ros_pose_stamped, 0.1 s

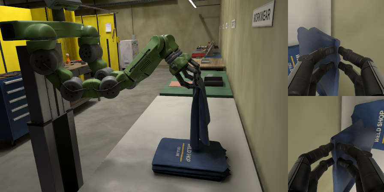R 721 11 1205, 66 0 -75, -75 -1 -66, 2, tips 19 -10 147, 18 8 147, -18 9 146, -18 -10 147. L 722 195 1205, 66 1 -75, 75 0 66, 3, tips 19 10 147, 18 -10 146, -18 -9 146, -18 10 147. Base. Camera 784 -1011 1448, -28 92 -28, 96 28 -5
right_pose: {position: {x: 0.7208, y: 0.0105, z: 1.2054}, orientation: {x: -0.664, y: 0.658, z: -0.250, w: 0.250}}
right_gripper: {position: 0.0021}
right_thumb: {thumb_x: 0.0188, thumb_y: -0.0098, thumb_z: 0.1470}
right_index: {index_x: 0.0184, index_y: 0.0083, index_z: 0.1467}
right_middle: {middle_x: -0.0184, middle_y: 0.0091, middle_z: 0.1462}
right_ring: {ring_x: -0.0184, ring_y: -0.0095, ring_z: 0.1472}
left_pose: {position: {x: 0.7221, y: 0.1951, z: 1.2053}, orientation: {x: 0.661, y: 0.662, z: 0.251, w: 0.248}}
left_gripper: {position: 0.0031}
left_thumb: {thumb_x: 0.0185, thumb_y: 0.0096, thumb_z: 0.1473}
left_index: {index_x: 0.0184, index_y: -0.0096, index_z: 0.1461}
left_middle: {middle_x: -0.0184, middle_y: -0.0091, middle_z: 0.1463}
left_ring: {ring_x: -0.0184, ring_y: 0.0099, ring_z: 0.1472}
base: {forward: 0.0000, left: 0.0000, turn_left: 0.000}

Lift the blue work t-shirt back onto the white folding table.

right_pose: {position: {x: 0.7219, y: 0.0176, z: 1.2106}, orientation: {x: -0.664, y: 0.658, z: -0.251, w: 0.253}}
right_gripper: {position: 0.0000}
right_thumb: {thumb_x: 0.0186, thumb_y: 0.0159, thumb_z: 0.1317}
right_index: {index_x: 0.0184, index_y: -0.0280, index_z: 0.1230}
right_middle: {middle_x: -0.0184, middle_y: -0.0265, middle_z: 0.1234}
right_ring: {ring_x: -0.0184, ring_y: 0.0275, ring_z: 0.1232}
left_pose: {position: {x: 0.7243, y: 0.2011, z: 1.2103}, orientation: {x: 0.660, y: 0.661, z: 0.254, w: 0.250}}
left_gripper: {position: 0.0000}
left_thumb: {thumb_x: 0.0184, thumb_y: -0.0166, thumb_z: 0.1321}
left_index: {index_x: 0.0184, index_y: 0.0244, index_z: 0.1251}
left_middle: {middle_x: -0.0184, middle_y: 0.0260, middle_z: 0.1244}
left_ring: {ring_x: -0.0184, ring_y: -0.0246, ring_z: 0.1246}
base: {forward: 0.0000, left: 0.0001, turn_left: 0.000}
